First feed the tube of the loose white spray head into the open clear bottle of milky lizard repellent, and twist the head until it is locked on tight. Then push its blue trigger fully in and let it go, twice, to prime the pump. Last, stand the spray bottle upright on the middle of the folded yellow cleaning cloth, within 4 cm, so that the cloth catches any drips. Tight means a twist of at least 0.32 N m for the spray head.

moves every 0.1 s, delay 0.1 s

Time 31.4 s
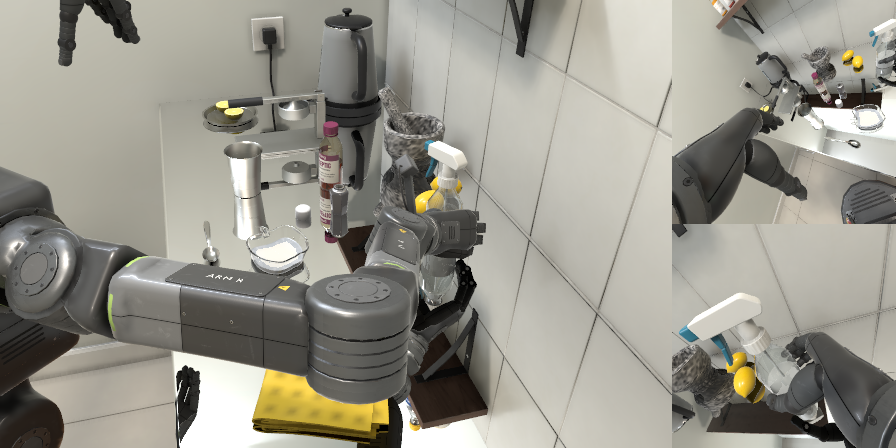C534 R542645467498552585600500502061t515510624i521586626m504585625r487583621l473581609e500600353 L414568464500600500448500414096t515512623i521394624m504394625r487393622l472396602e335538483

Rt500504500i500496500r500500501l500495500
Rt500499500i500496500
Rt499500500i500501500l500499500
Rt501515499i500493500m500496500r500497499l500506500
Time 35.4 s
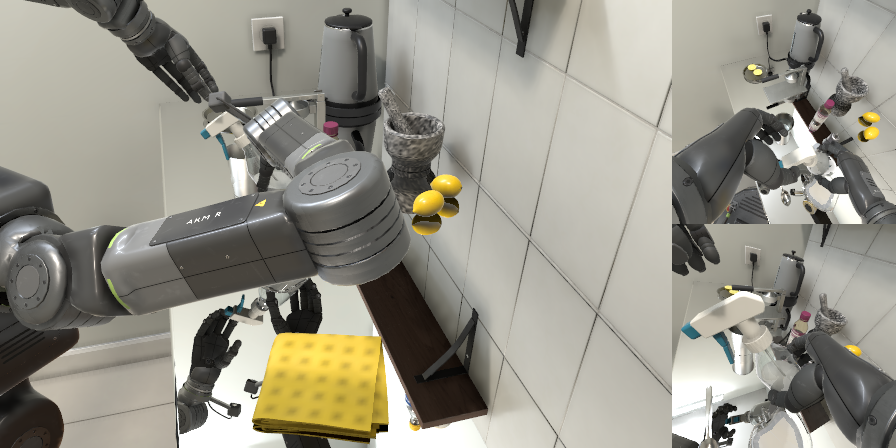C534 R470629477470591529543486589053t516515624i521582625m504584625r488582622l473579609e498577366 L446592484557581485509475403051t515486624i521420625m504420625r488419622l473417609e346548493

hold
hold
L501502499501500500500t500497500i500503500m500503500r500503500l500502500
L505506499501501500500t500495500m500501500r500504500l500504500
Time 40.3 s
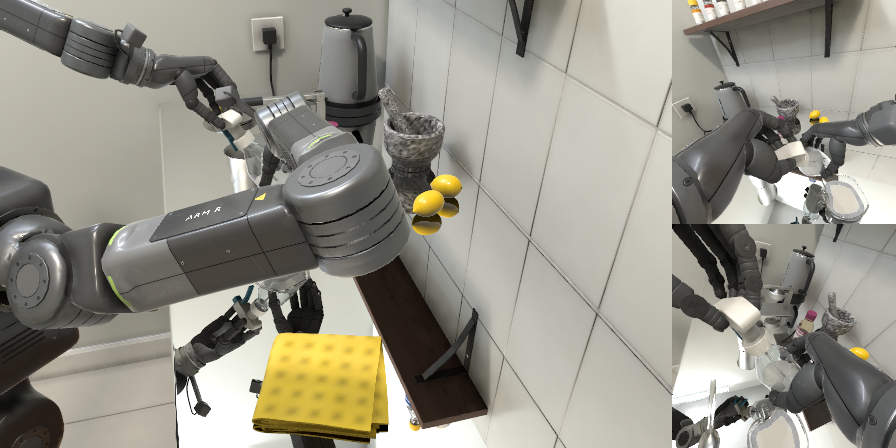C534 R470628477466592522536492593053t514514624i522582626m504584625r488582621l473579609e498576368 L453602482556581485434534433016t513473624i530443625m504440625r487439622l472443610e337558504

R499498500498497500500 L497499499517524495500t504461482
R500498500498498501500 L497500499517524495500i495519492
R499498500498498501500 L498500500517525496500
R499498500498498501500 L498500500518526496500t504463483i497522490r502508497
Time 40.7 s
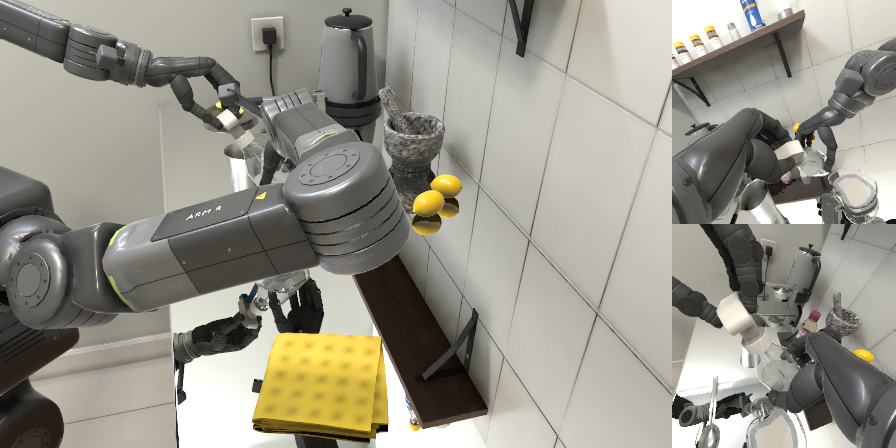C534 R470628477465592518532494594054t515514624i520582626m504584625r488582622l473579609e498576369 L452602481557581486419551471017t513471624i521439626m503439625r487440622l472443610e332562507

R499498500498497500500 L497500500518527495500
R499498499498497500500 L497500500518527495500
R499497499498497500500 L497500500518526495500i504525490r500503499
R499498499498498501500 L498500500519525496500e510490492
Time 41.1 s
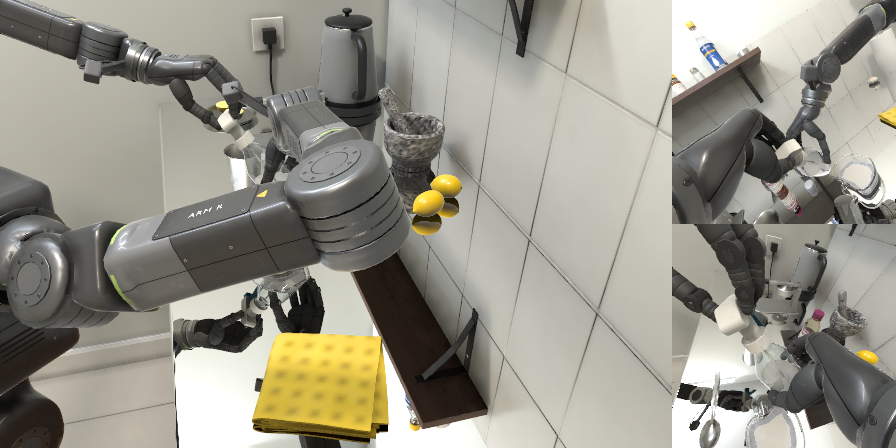C534 R470628477464592514529497596053t516514624i520582626m504584625r488582622l473579609e498576370 L452602481557581485421559517016t515471624i515438625m503440625r488444621l472443610e332557503

R499498500498498501500 L498500501519526496500
R498498500498497501500 L498500501518526496500
R498498500498497500500 L497500501518526495500
R498498500498497500500 L498500501518526495500
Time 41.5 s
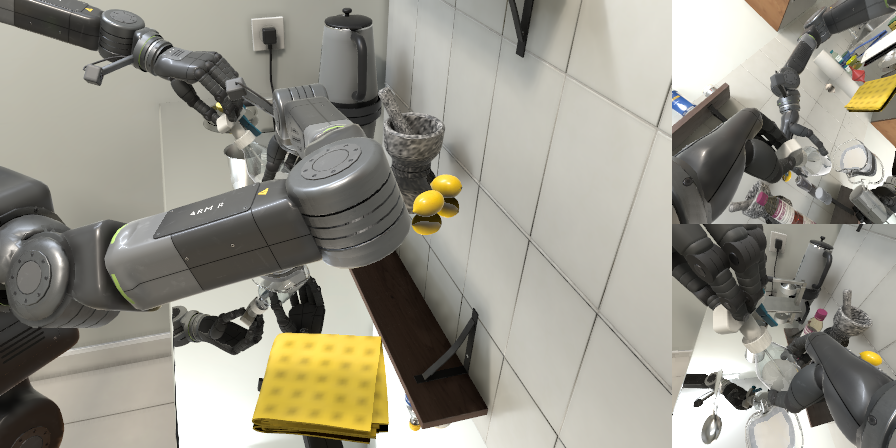C534 R470628477463592510525500597053t516514624i520582626m504584625r488582622l473579609e498576372 L452603481557581485439553558016t515471624i516438626m503440625r488444621l472443610e338556503

R499498500498497501500 L498500501518526496500
R499498499499497501500 L499500500518525496500e523500495
R499498499499497500500 L499499500518526495500
R499497499499497500500 L499499500519526495500
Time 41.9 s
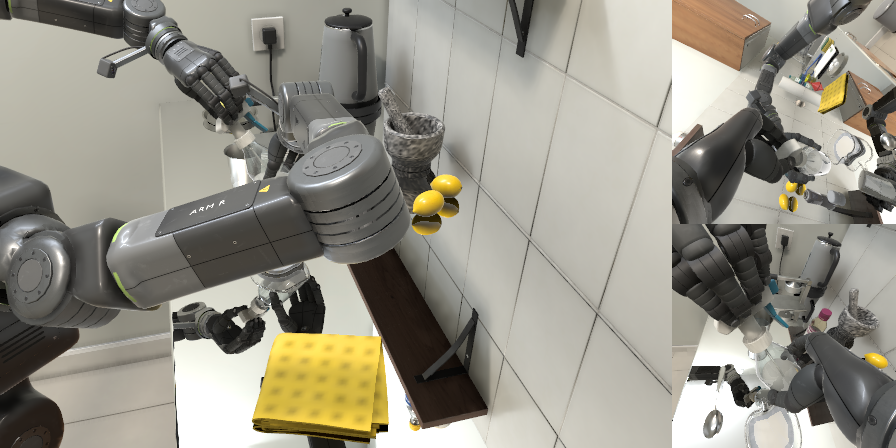C534 R470628477462592506521503598053t516515624i520582626m504584625r488582622l473579609e499576373 L452603482557581485470537588016t515471624i516438626m503440625r488444621l472443610e346557501

R498498500498497501500 L499499501519526495500e523510499
R498498500498497501500 L499499501518525496500t501463483i503526489r500502499
R498498500498498500500 L499500502518525496500
R499497500499498500500 L500499501518525495500
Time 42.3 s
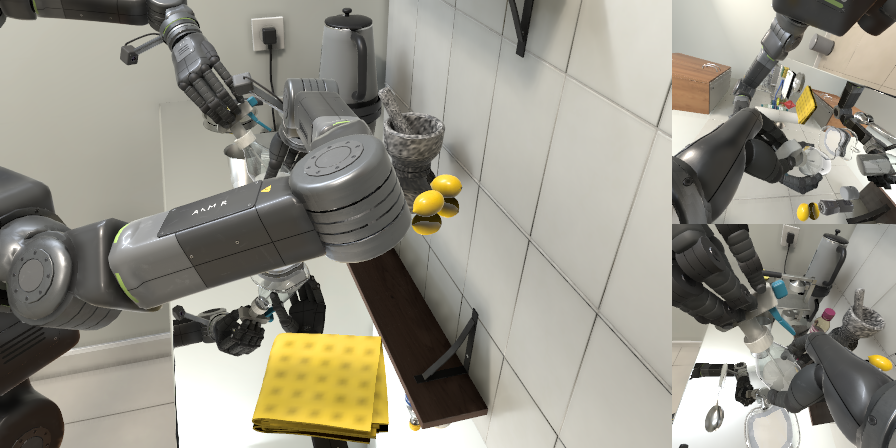C534 R470628477461592502518506598053t516515624i520582626m504584625r488582622l473579609e499576375 L451603482556581485507513599017t514471624i521438626m503440625r488443621l472443610e355560500

R499498499499497501500 L499499500518525495500t502463483i496521491
R498498499498497501500t500540488r500494500 L499499500518525496500i495518493
R498498500498497500500 L500499500518525496500
R498498500498497500500 L500499500518525495500t505462483i499521491
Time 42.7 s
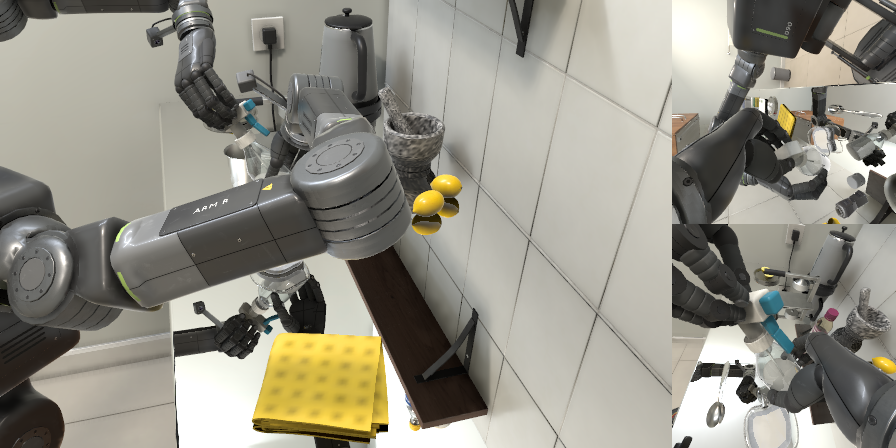C534 R470628477460592498514509599053t516515624i520582626m504584625r488581622l473579609e499576376 L452603483556581485543487590017t513472624i521439626m504440625r487441622l472443610e364561495

R499498500499497500500 L500499500518525495500e517500489
R499497500499497501500 L500499500519526495500e515505493
R498498500498497501500 L500499500519526495500e513509498
L500499500519526495500e511509499
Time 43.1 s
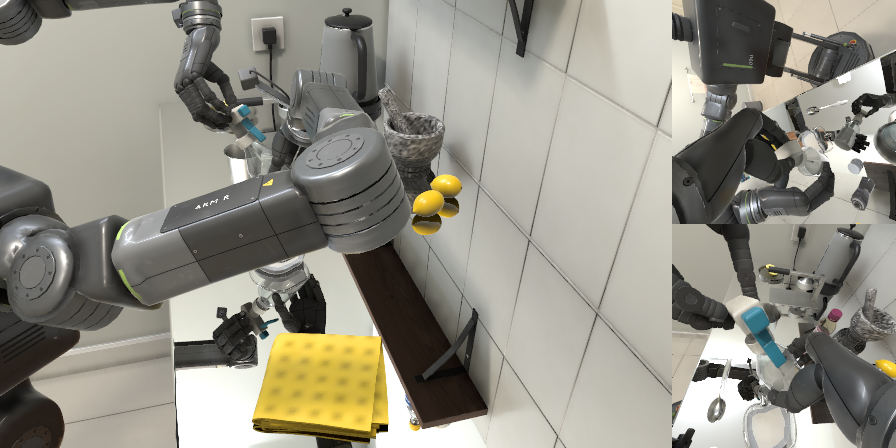C534 R470628477460591494510511599053t515515624i520582626m504584625r487582622l473579609e499576378 L452603483556581485570463562017t513471624i519439626m503440625r487442621l472443610e370562493

R498497500499497500500 L500498500518526495500i501523490e509507499
R498498499498497500500 L500499499518526495500
R499498500498497500500 L500499499518525495500
R499498500499497500500 L499499499519525495500i494518493
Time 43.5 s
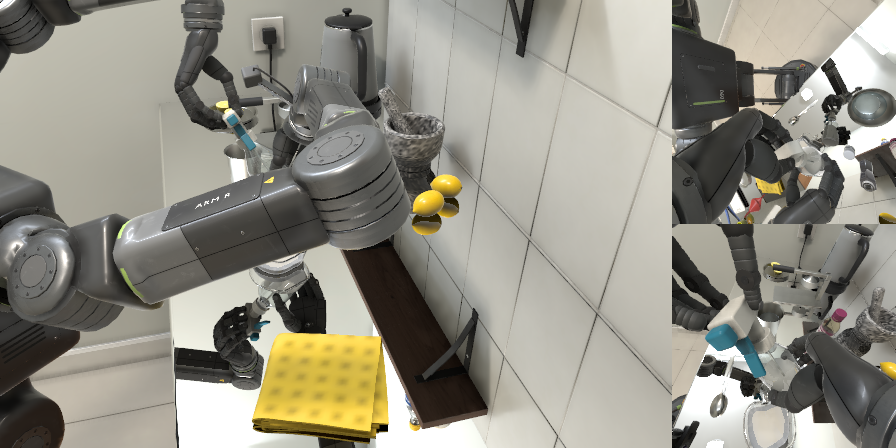C534 R470628477460591490506514599053t515515624i520582626m504584625r487582622l473579609e499576380 L453603483556581484582447520017t513472624i527441625m504440625r487440622l472443610e372562491

R498498500499497501500 L499499500519526495500e499497499
R498498500498497501500 L499498500519526495500
R499498500498497500500 L500499499518525496500t505462483i496521491
R499497500498498500500 L500498499517524496500
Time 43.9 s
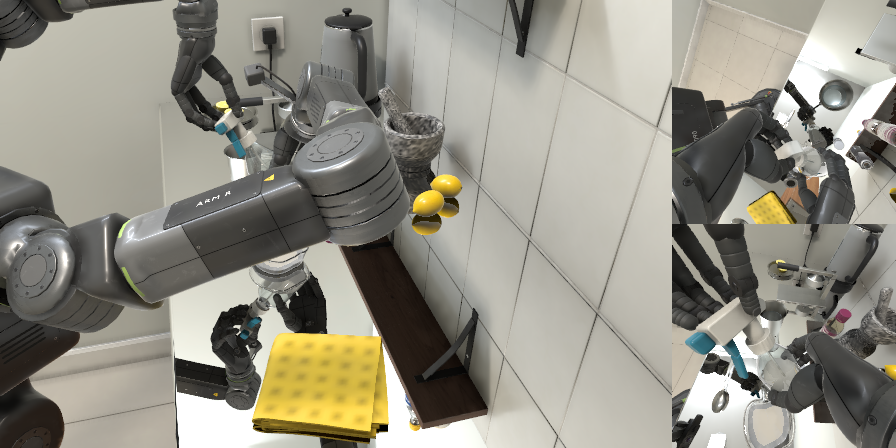C534 R470628477459590486502516599053t515515624i520582626m504584625r487582622l473579609e499576382 L453603484556581485577442475017t514471624i523439626m503440625r487441622l472443610e369560491

R499498500499498500500 L500499498515521496500
R498497500499498500500 L499499498513518496500t505463483i499523490
R498498500 L498499499510514497500
R498498500499499501500 L499499499508511498500
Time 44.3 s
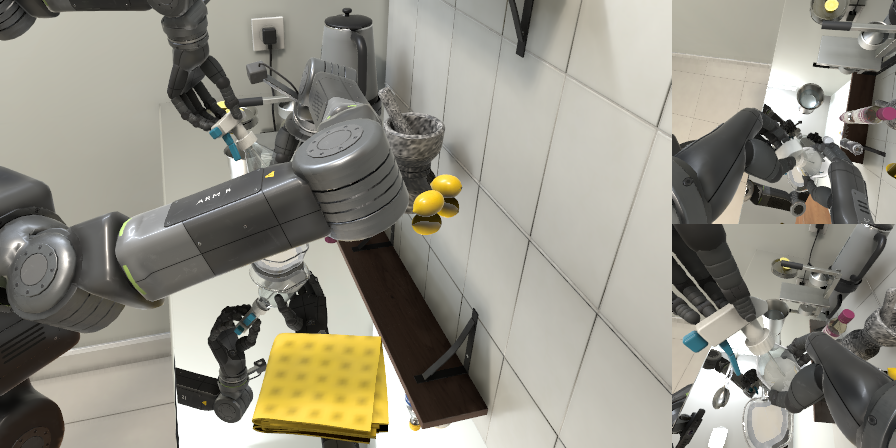C534 R470628477460590483500518598053t515515624i520582626m504584625r487582622l473579609e499576383 L453603483556581485562447443016t516470624i519437626m503440625r487443621l472443610e366557491

R499498500 L499499499507510498500t502464483i502526489
R499498500499499500500 L499499499506510498500
L499499499506510498500
R498498500499499500500 L499499499507510498500t499465484i505527489m501507497r500502500
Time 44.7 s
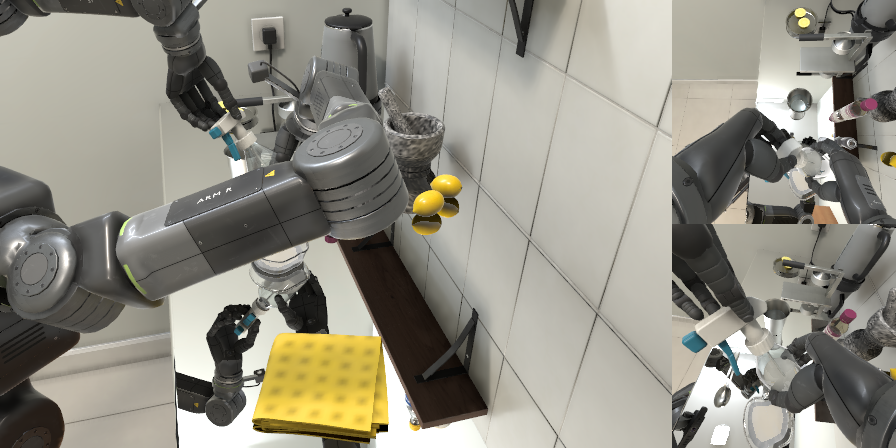C534 R470628477459590482498519598053t515514624i520582626m504584625r487582622l473579609e499576384 L454603483556581485552451430016t518470624i515437626m503441625r488446620l472443610e364556492

R499498500499498500500 L499499498507510498500
L499499499507511498500t497465484i505528488
R498498500499499500500 L499499499507511498500
R498498500499499501500 L498499499507511498500t495466484i504529488r500502500
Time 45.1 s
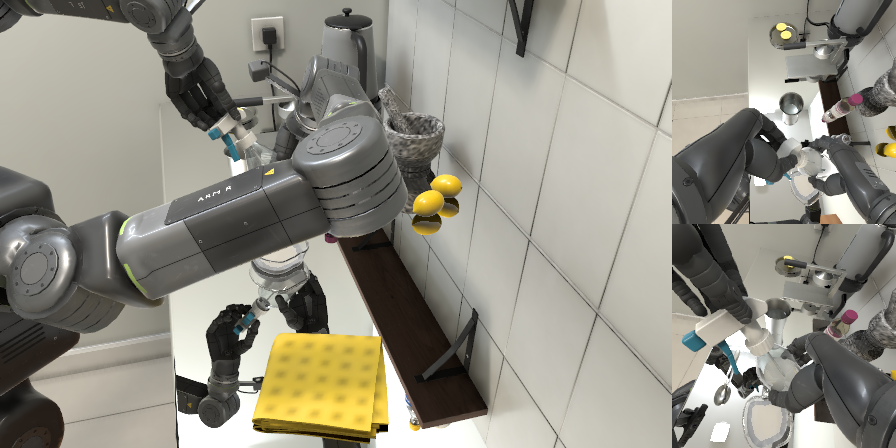C534 R470628477460589481497520598053t515514624i520582626m504584625r487582622l473579609e499576384 L454603483556581485540458418016t519469624i516436626m503441625r488447620l472443610e362556493

R498498500499498501500 L498499498508511498500
L499499499508511497500
R498498500498498500500t499540488i501476496 L499499498507510497500t491465484i498525490
L499499498506510498500
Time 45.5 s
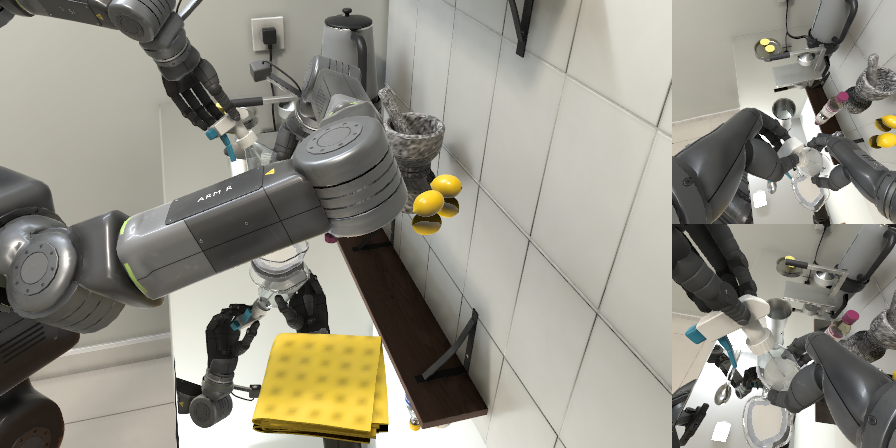C534 R470628477459589480496520598053t516514624i519582626m503584625r487581622l473579609e499576385 L454603483556581486526466410016t522470624i523436627m504442624r488449620l472443610e359555494

L499499499505508498500t489465483m501504498
L499499499504506499500t489466484i501530487m501505498r500499500
hold
Lt487467484i501531487
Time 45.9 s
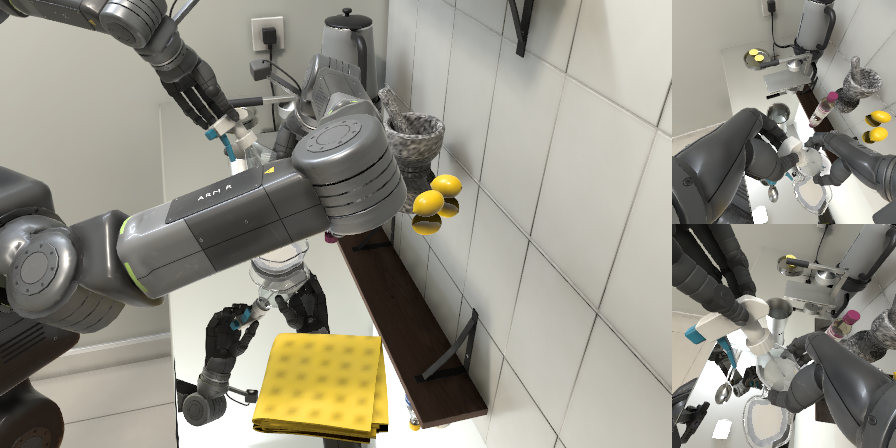C534 R470628477459589479495521598053t515514624i520582626m504584625r487581622l473579609e499576385 L454602483556582485518471406015t522469624i519434627m504442625r488449620l472443610e358555494

Li500528489r500502500
hold
Lt487466483i498526490
Lt495483494i500514496m500503499r500500499
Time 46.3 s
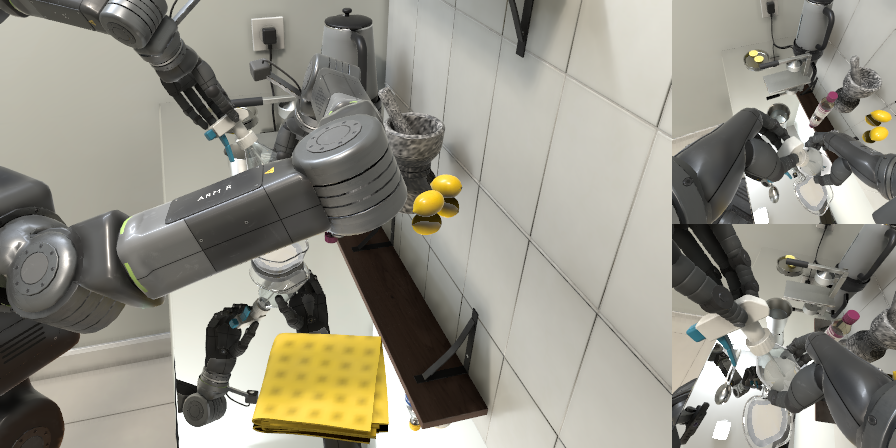C534 R470628477459589479496521598053t515514624i521582626m504584625r487581622l473579609e499576385 L454602483556582486518471406016t521469624i521434627m504441625r487449621l472443610e358555494

Lt501500500i501500500m500501500r500499500
Lt500501500i500499500m500499500r500498500l500499500
Lt499501500i501498500m500498500r500497500l500498500
Lt498501500i501498500m500497500r500497500l500497500
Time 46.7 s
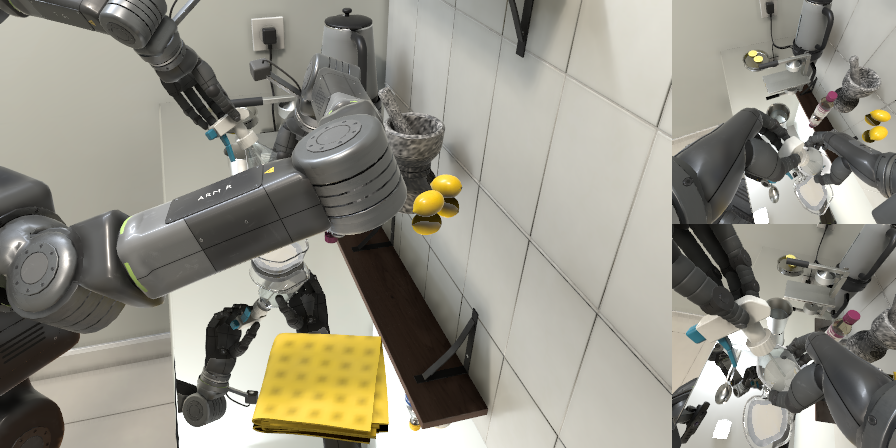C534 R470628477459589479495521598053t514514624i521582626m504584625r487582622l473579609e499576386 L454602482556582485518471406019t524471624i522433627m504441625r487448620l472443610e358555494

Lt498502500i500498500m500496500r500497500l500496500
R499498499499499500500 Lt495507500i499494499m500491500r500491500l501491500
Lt492513500i499490498m500486500r500479501l499483500
Lt492515499i499489498m500484500l500484500
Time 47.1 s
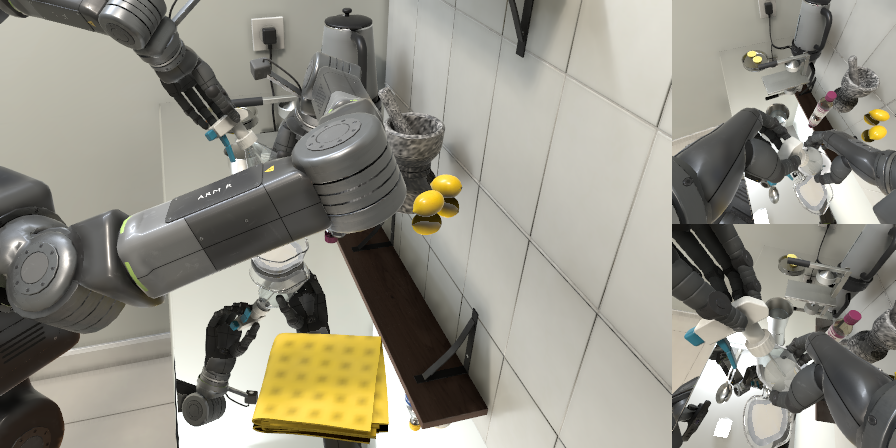C534 R470628477459589477494522597053t513514624i521582626m504584625r488583622l473579609e499576386 L454603482556582485517471406029t521476624i522428626m504434625r487441620l473436610e358555494

R498499500 Lt496509500i500493499l500487500
Lt499503500i500498500r500492500l501492499
Rt503540488i499477496r500493499
L497497500t500503500i500497500m500495500r500492500l500494500
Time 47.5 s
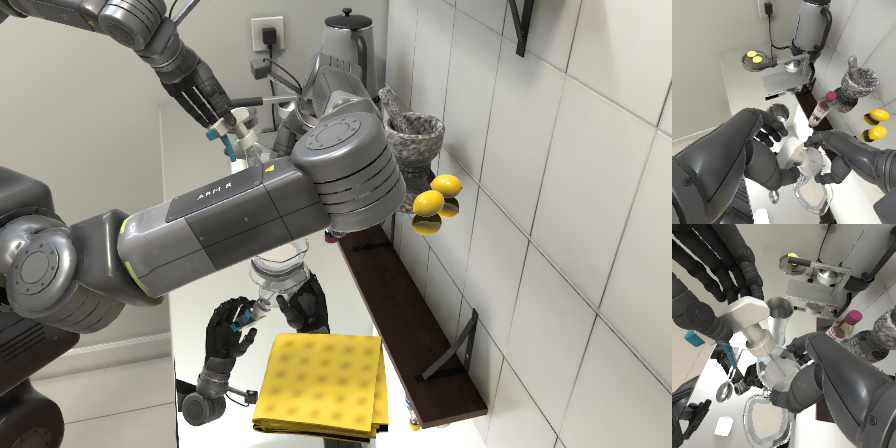C534 R470628477459588477494522597053t513515624i521582626m504584625r488583622l473579609e499576386 L454603482556582485517471406051t515487624i521420625m504421625r487422621l473419609e358555494

L495494501t500509500i500491500m500490500r500488500l500490499
R499498498501500501500 L493489501500501499500t500512500i500488500m500488500r500487500l500489498
R499498496 L491485500501503499500
R500499488502501505500t504540488 L493484495501509499500
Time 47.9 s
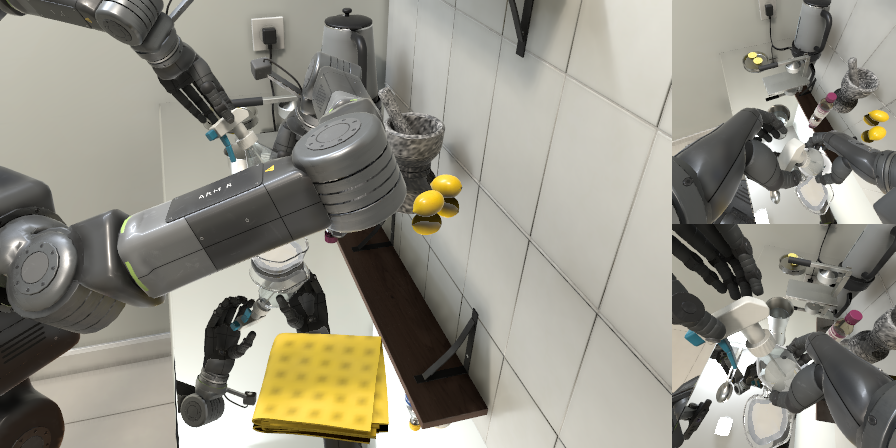C534 R470628477459588478494522597053t513515624i521582626m504584625r487583622l473579609e499576385 L452600483556581485516471405070t515496624i521410625m504410625r487410621l473408608e355554495

R502499478503501510500 L500487488502517498500
R504500469504501514500 L507491481504523496500
R505500465505501516500 L512495475505528493500
R504500465505501516500 L513498472505530491500
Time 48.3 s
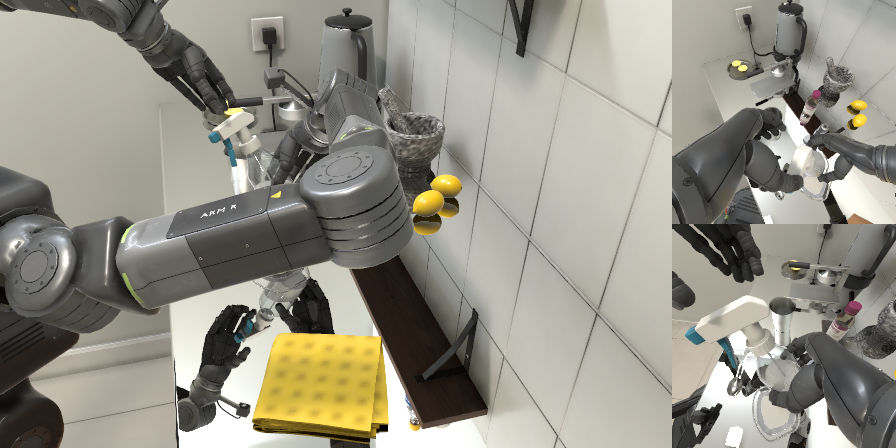C534 R471628467446582482492516598053t514515624i521582626m504584625r487582622l473579609e502586371 L453595477554580474490476404076t515499624i521408625m504408625r487407621l473406607e353556498

R504500467505501515500 L513500471505530490500
R503500468504501515500 L512501470505529489500
R503500469504501514500 L512503468506529489500
R502500472504501513500 L512503468506528490500
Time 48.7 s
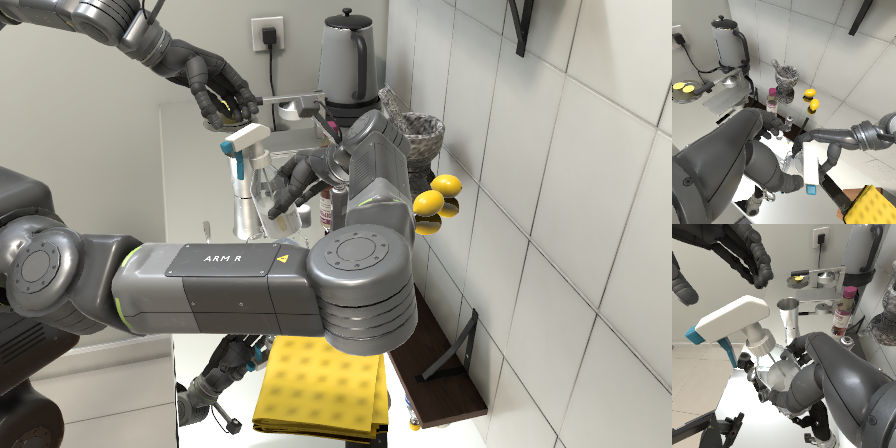C534 R472628454429569489492507599053t514515624i521582626m504584625r487582622l473579609e500597356 L459596464550575457448487416076t515499624i521408625m504408625r487407621l473406607e353564503

R502500475504501511500t504540488 L511503469506525491500e511515505
R501500481503501509500 L508502476505519493500e509510502
R500500489 L503501486503511496500
R499499495500500502500 L500500495501505498500
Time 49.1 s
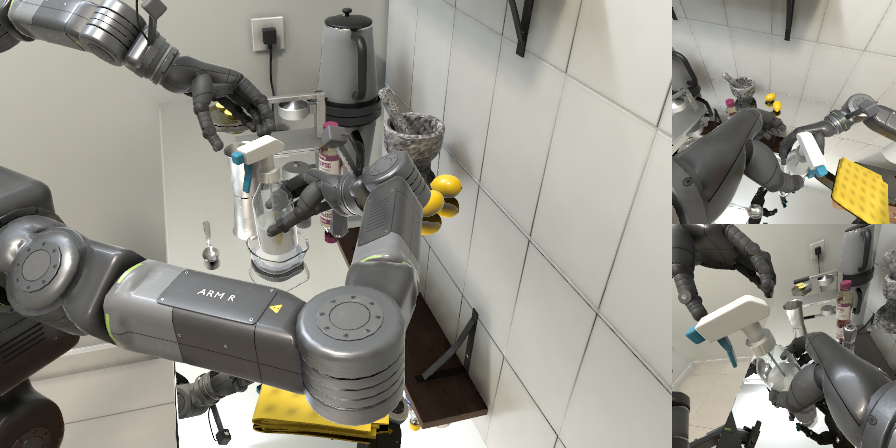C534 R473628444419558494493500600053t515514624i521582626m504584625r487582622l473579609e498604348 L464597452543574448423500436076t515499624i521408625m504408625r487407621l473406607e357568505

hold
hold
hold
L499499499
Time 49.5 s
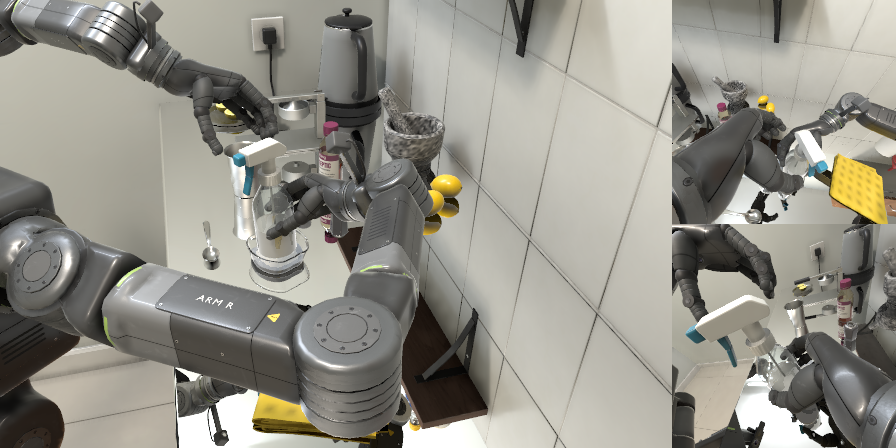C534 R473628444418558494493500600053t515514624i521582626m504584625r487582622l473579609e498604347 L464597452542574447421501438076t515499624i521408625m504408625r487407621l473406607e357569505

hold
hold
L499502497500499499500
L500506494500497499500
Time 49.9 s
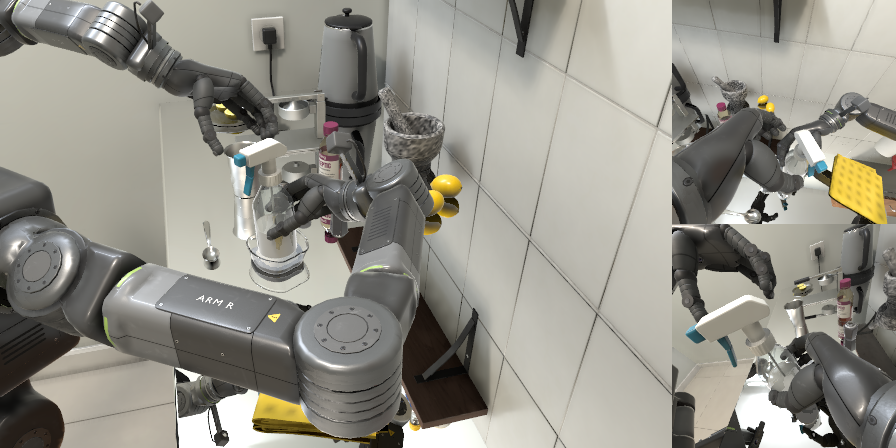C534 R473628444418558494493501600053t515514624i521582626m504584625r487582622l473579609e498604347 L464597451542574448421501438076t515499624i521408625m504408625r487407621l473406607e357569505

L503511489500496499500
L506515486500495499500
L509517486
L511516488
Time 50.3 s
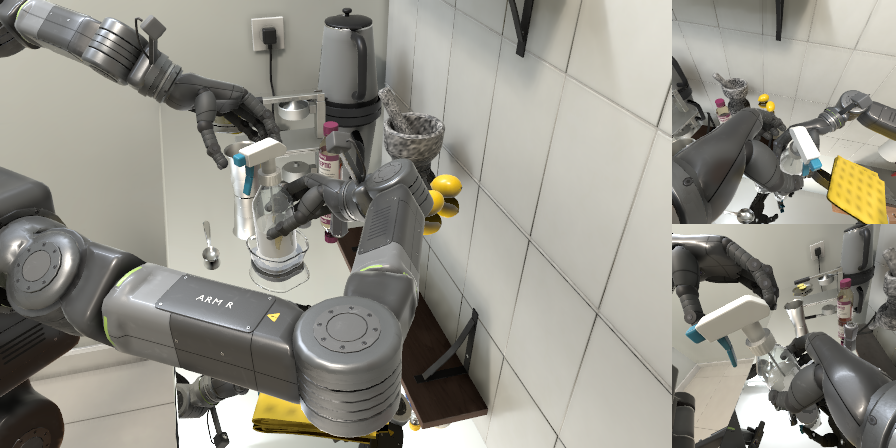C534 R473628444419558494493501600053t515514624i521582626m504584625r487582622l473579609e498604347 L466603447546573450425502434076t515499624i521408625m504408625r487407621l473406607e363569502

L510514492
L507510494
L503505496
hold
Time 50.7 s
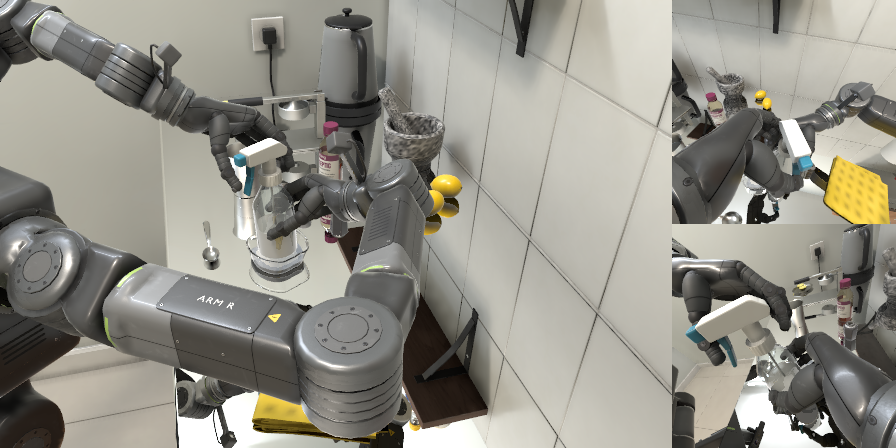C534 R473628444419558494493501600053t515514624i521582626m504584625r487582622l473579609e498604347 L470608444547573450425502434076t515499624i521408625m504408625r487407621l473406607e367571501

hold
L498499500t500495500i500504500m500503500r500504500l500509502
Lt500490500i500509500m500509500r500509500l500514502
Rt505540488 Lt500486500i500513500m500512500r500513500l500517502
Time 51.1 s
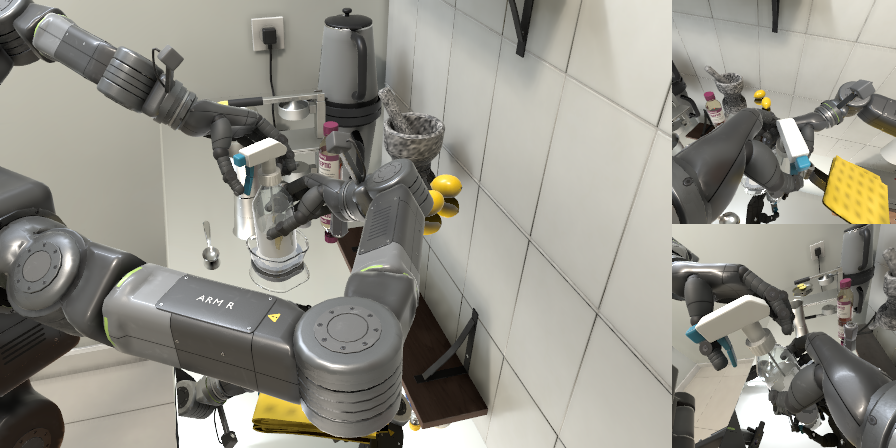C534 R473628444419558494493501600053t515514624i521582626m504584625r487582622l473579609e498604347 L471609443547573450425503434072t515497624i521410625m504409625r487409621l473411608e367571501

Lt500487500i500513500m500512500r500512500l500512500
Lt499501500i500512500m500512500r500512500l500504500
Lt500494500i500502500m500499500r500504500l500497500
Lt501478497i499507499m500500499
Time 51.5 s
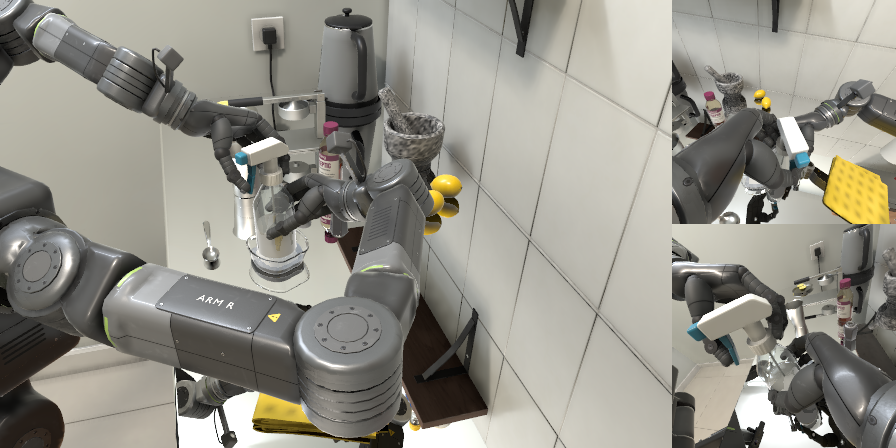C534 R473628444418558494493500600053t516514624i521582626m504584625r487582622l473579609e498604347 L471609444547573450425502434053t515491624i521423625m504423625r487424621l473425609e367571501

Lt503459491i499512498m500502499r500498500
Lt503460489i499518496m500508498
Rt502540487 Lt504467489i499526494m500514498r500501500l500501500
Li499528493m500516497r500506500l500507500
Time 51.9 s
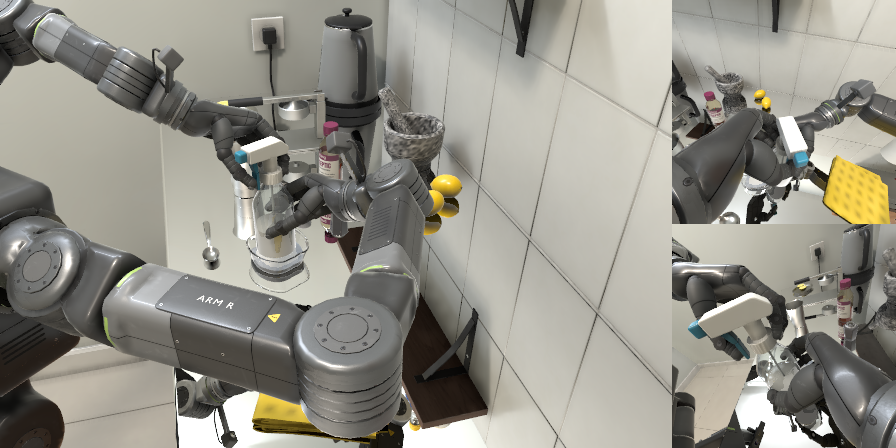C534 R473628444418558494493500600053t517514625i521582626m504584625r487581622l473579609e498604347 L471609443547573450425502434038t515475623i521422625m504422624r487423621l473421609e367571501

Lt504469489r500508500l500508500
Lm501513497r500506500
Lt504470490i500521496m501511498
R499499500500500500500 Lt502484496i500510498m501505499r500499500l500499500
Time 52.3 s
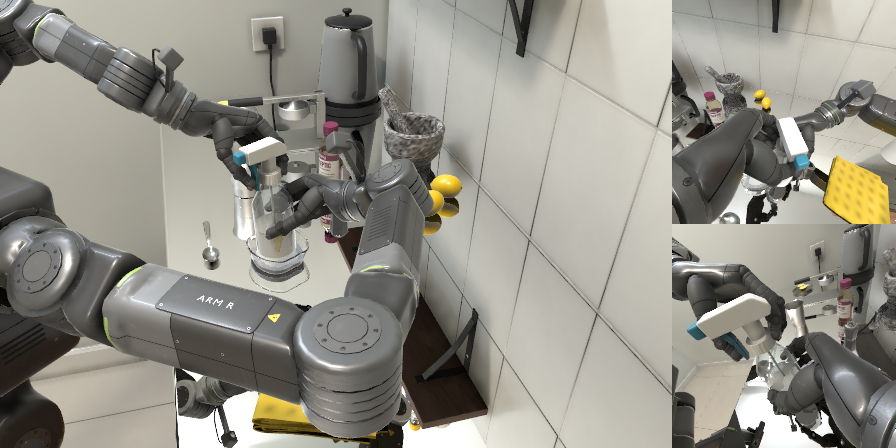C534 R473628444418558494493500600053t517514624i521582626m504584625r487581622l473579609e498604347 L471609444547573450425503434037t515477624i520425625m503425625r487431621l473428609e367571501

Rt501540488 Lt500500499i499500500m499500500r500498500l500498500
Lt500501500i499499500m500499500r500497500l500497500
Lt500501500i500499500m500499500r500497500l500497500
Lt500498500i500499500m500499500r500496500l500496500
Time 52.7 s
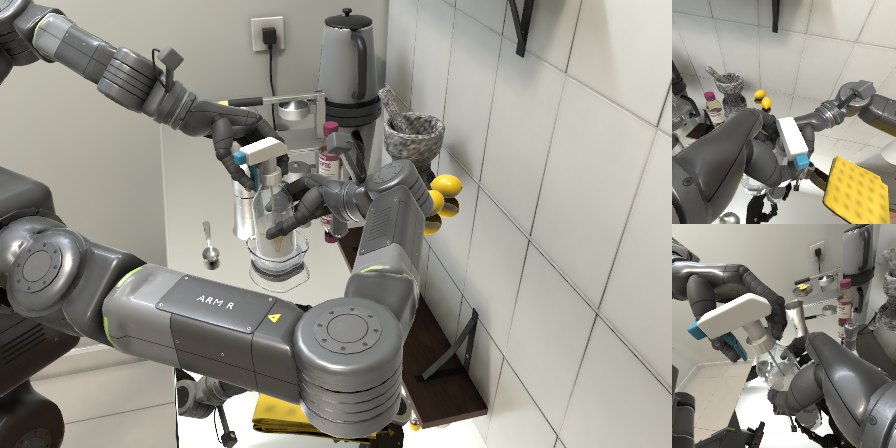C534 R473629444418557494493500600053t516514624i521582626m504584625r487581622l473579609e498604347 L471609443547573450425502434047t515484624i520421625m503422625r487429621l473426609e367571501

Lt500497500i500499500m500499500r500496500l500496500
Lt500505500i500493500m500492500r500490500l500491500
Lt500512499i501486499m501485499r500485500l500488500
Lt500514499i501483499m501485499r500486500l500489499
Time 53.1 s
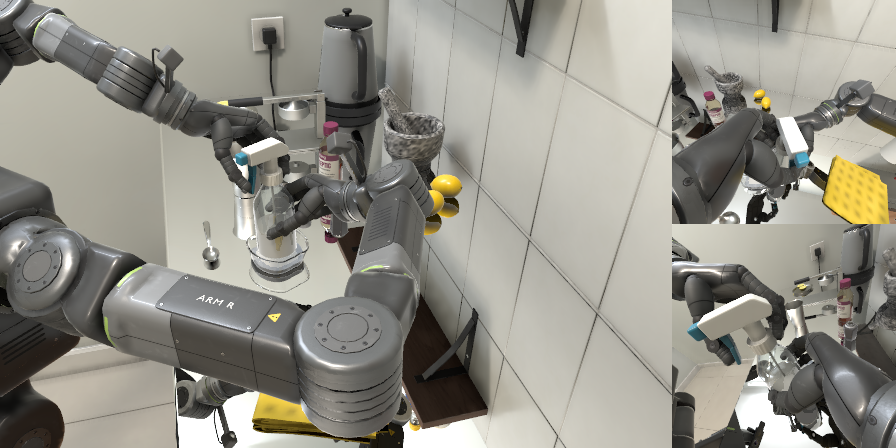C534 R473629444418557494493500600053t515515624i521582626m504584625r487582622l473579609e498604347 L470609443546573450425502434057t516489625i520417626m503417626r487421622l473419610e367571501

Lt499511499i501491500m501494500
R499498500 Lt500503500i500501500m500501500l500496499
Lt500498500i500506500
Lt500491501i500506500m500505500r500506500l499502500
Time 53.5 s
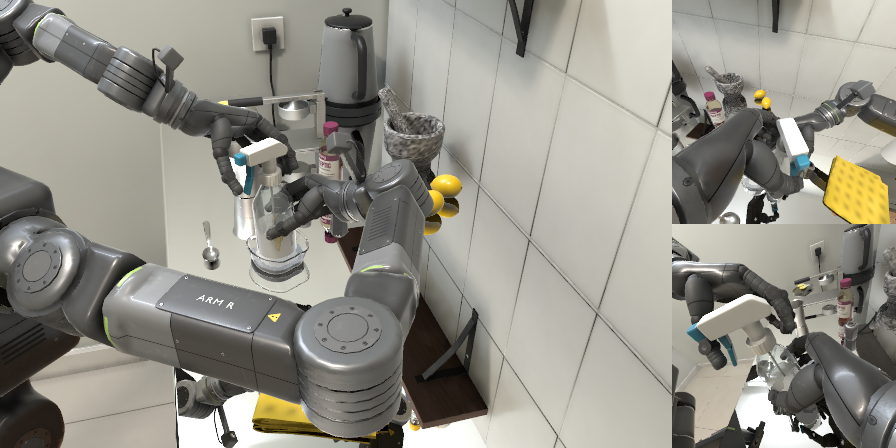C534 R473628444418557494493500600053t515515624i521582626m504584625r487582622l473579609e498604347 L471609444547573450425502434077t515500624i521406625m504408625r487410621l473412609e367571501

Lt500487500i500509500m500509500r500512500l500510500
Lt500486500i500513500m500512500r500512500l500510500
Lt500494500i500513500m500512500r500512500l500506499
Lt500503500i500512500m500512500r500505500l499506499
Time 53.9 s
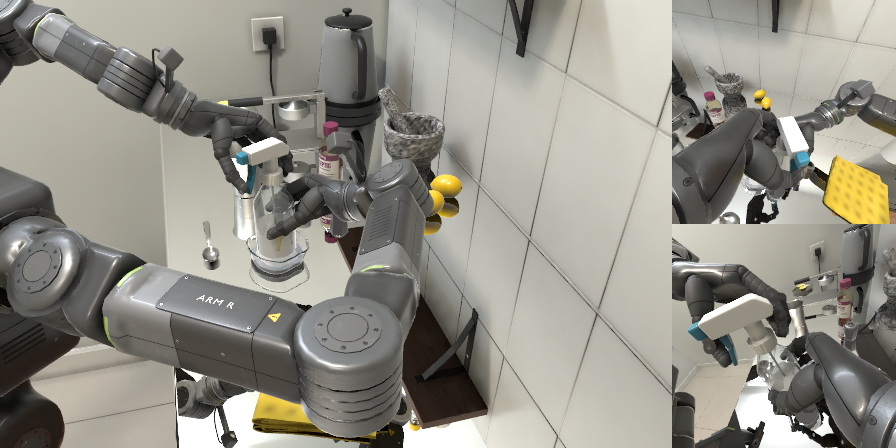C534 R473628444418557494493500600053t515515624i521582626m504584625r487582622l473579609e498604347 L471609443547573450425502434056t515489624i521418625m504419625r487421622l473421610e367571501

Lt501486499i500504500m500501500r501500500l500499500
Lt502468494i500509499m500501499r500498500
Lt504454488i500513497m500503498r500498500l500497500
Rt501540488 Lt503465490i499517497m501507498
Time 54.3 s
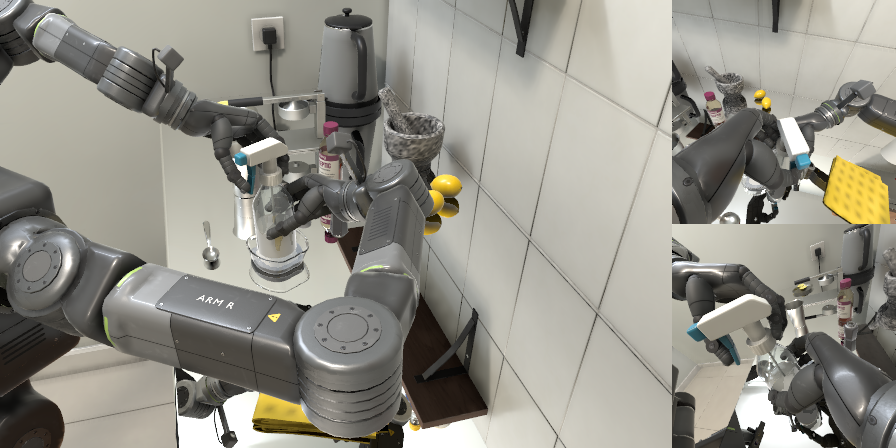C534 R473628444418557494493500600053t516515624i521582626m504584625r487582622l473579609e498604347 L471609444547573450425502434042t515479624i521422625m504422625r488423622l473421609e367571501

Lt503470490i499526494m501517496r500503500l500504500
Li499527494r500507500l500508500
Lt503469489i499527494m500517496r500508500
Li499524495m500514497
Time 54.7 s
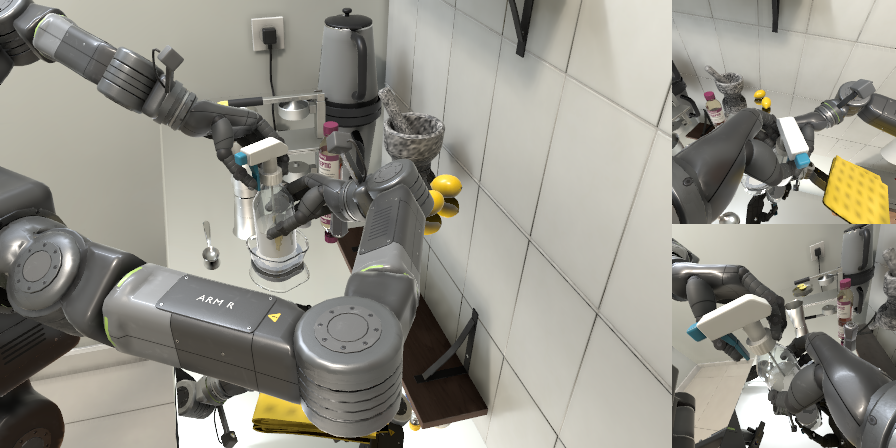C534 R473628444418557494493500600053t515514624i521582626m504584625r487582622l473579609e498604347 L471609444547573450425503434037t515477624i521424625m504425625r487427622l472426609e367571501

Lt502476493i500517497m500510498r500501500l500501500
Lt501492498i500506499m501503499r500498500l500499500
Lt500501500i500499500m501500500r500496500l500497500
Lt500501500m501499500r500496500l500496500
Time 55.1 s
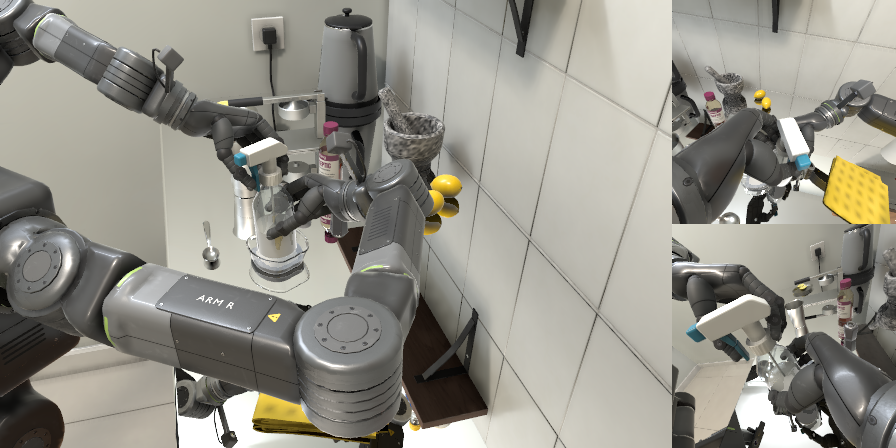C534 R473628444418557494493500600053t515514624i521582626m504584625r487582622l473579609e498604347 L471609444547573450425503434039t515478624i521424626m504424625r487429622l472428609e367571501

Lt500500499i500498500m500498500r500496500l500496500
Lt500497499i500499499m500499499r500496500l500497500
Lt500501499i500496499m500495499r500493500l500493500
Lt500508500i500490500m500489500r500488500l500488500
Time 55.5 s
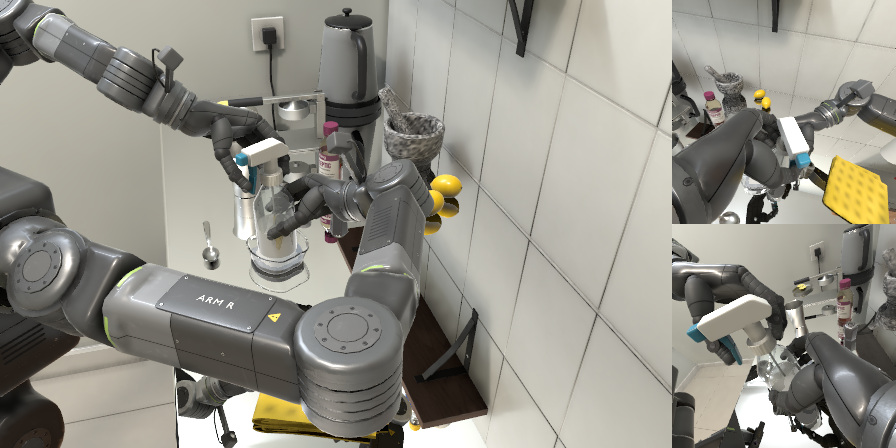C534 R473628444418557494493500600053t515515624i521582626m504584625r487582622l473579609e498604347 L470609443547573450425502434050t515485624i521420625m504421625r487424622l472423609e367571501

Lt499515500i500483500m500482500r500485500l500484498
Lt499515500i500485500m500488500r500488500
Lt499510500i500495500m500496500r500493500l500494498
Lt500501500i500503500m500503500
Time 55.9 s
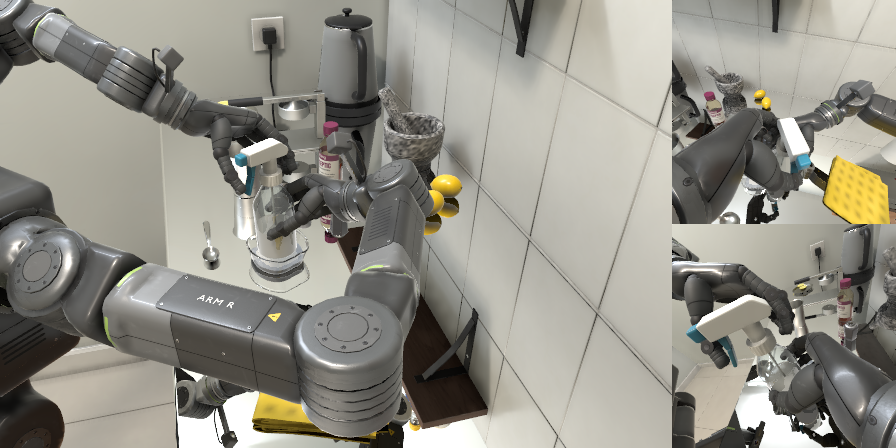C534 R473629444418557494493500600053t515515624i521582626m504584625r487582622l473579609e498604347 L471609444547573450425502434082t515501624i521403625m504405625r487409622l472407608e367571501

Li500505500m500503500
Lt500497500
Lt500498500
hold
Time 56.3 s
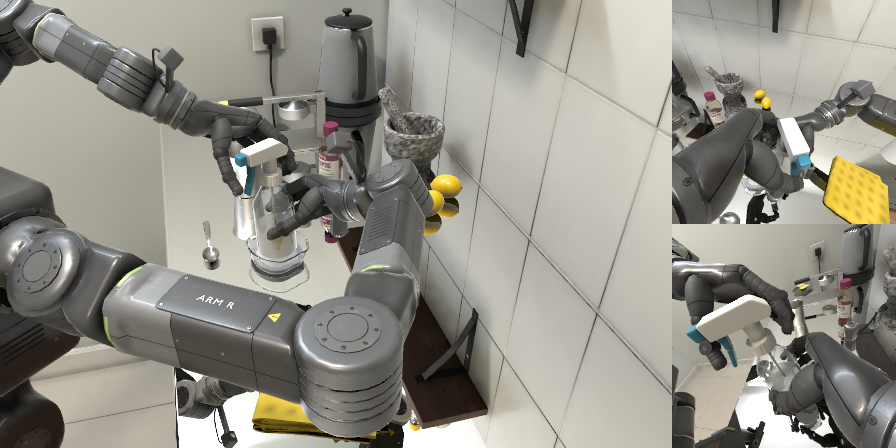C534 R473628444418557494493500600053t515515624i521582626m504584625r487582622l473579609e498604347 L471609444547573450425503434077t515500624i521408625m504408625r487407622l472406607e367571501

hold
L496495503
L492489506
L487480512
